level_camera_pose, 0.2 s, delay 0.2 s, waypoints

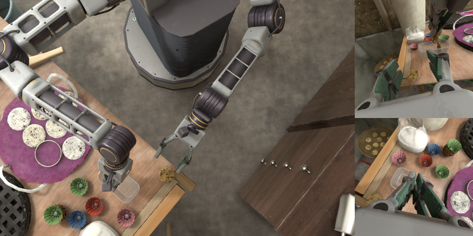R -202 924 -110, -21 84 -51, -86 8 49, 6. L -25 937 -39, -55 37 -75, -82 -6 58, 70. Camera 1061, 0 99 10, 100 0 0
R449731222479584449414508549006 L494734240445537425418494558070

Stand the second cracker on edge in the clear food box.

R449732220465579449420503559004 L496735239448543426418498557070
